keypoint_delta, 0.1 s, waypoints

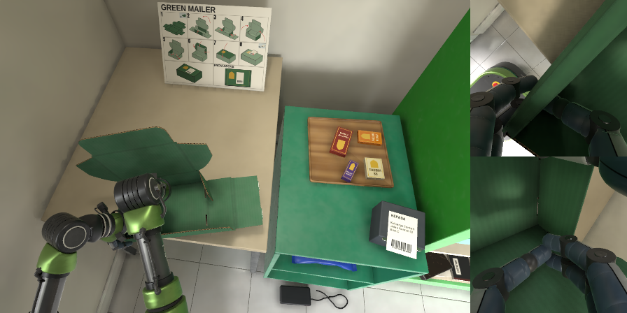R -309 747 309, -61 73 29, -79 -54 -30, 0, tips 0 -6 143, 12 2 146, -12 2 145. L -342 828 198, -1 100 -1, 80 1 60, 0, tips 0 -4 136, 12 -20 148, -12 -12 146. Base. Camera 859, -3 87 49, 100 4 0

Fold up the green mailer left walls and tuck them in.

R518505509478493468481488473t500499500i500501500m500501500 L510499500487501488486498491t500492495i500514496m500510496 B500500500
